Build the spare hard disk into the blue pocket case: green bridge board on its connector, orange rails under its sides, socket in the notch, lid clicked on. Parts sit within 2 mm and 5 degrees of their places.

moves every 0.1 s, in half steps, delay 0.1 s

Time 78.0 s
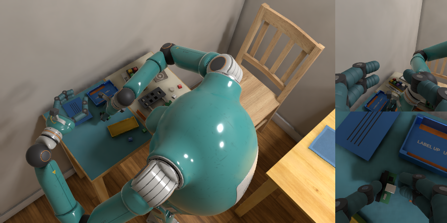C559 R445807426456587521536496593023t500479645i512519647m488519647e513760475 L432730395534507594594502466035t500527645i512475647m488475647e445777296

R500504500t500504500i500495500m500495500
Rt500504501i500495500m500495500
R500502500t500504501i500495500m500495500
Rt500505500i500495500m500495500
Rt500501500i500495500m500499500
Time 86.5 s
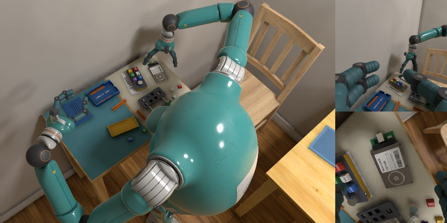C559 R504794489488599489599512502126t500425645i512574646m488574646e584720500 L432730395534507594594502466035t500527645i512475647m488475647e445777296

R498512497500588484500
R497512499502588485500
R494516501502584485500e474522507
R489520505503580486500
R487522510504568491500
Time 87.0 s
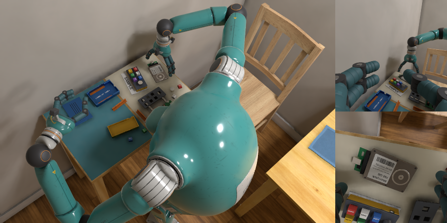C559 R503798489497600497571499429126t500425645i512574646m488574646e578726501 L432730395534507594594502466035t500527645i512475647m488475647e445778296

R487522510504552495500
R489520509502534496500
R492514510502520496500
R496508505502510499500
R498502501
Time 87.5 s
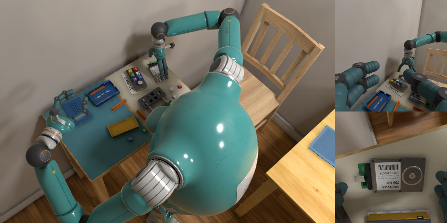C559 R501802492500600500546499411126t500425645i512574646m488574646e574731502 L432730395534507594594502466035t500527645i512475647m488475647e445777296

hold
hold
R500512500
R502524499503500501500
R502530499
R503528501
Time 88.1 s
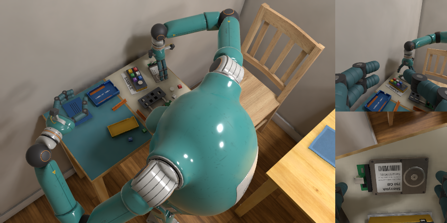C559 R501805491500600501546501411126t500425645i512574646m488574646e574734501 L432730395534507594594502466035t500527645i512475647m488475647e445777296

R501524502
R500518500
R500510500
hold
Rt500500501
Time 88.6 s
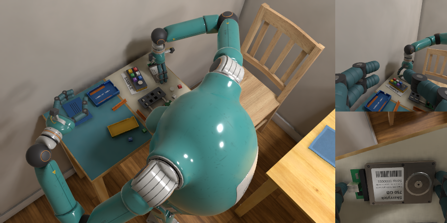C559 R501810492500600500546501411126t500425645i512574646m488575646e573735501 L432730395534507594594502466035t500527645i512475647m488475647e445777296

Ri500500501
Rt500506501i500494501m500495501
R502504499t500505500m500494500
hold
Rt500503500i500494500m500494500
